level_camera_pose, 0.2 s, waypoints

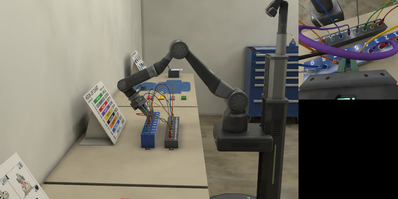R -13 590 1914, 61 76 -22, -35 1 -94, 12. Base. Camera 1487, -1 25 97, 100 2 0
R497647728561576478465501406012 B500500500

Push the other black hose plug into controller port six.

R496647728561576479465502406027
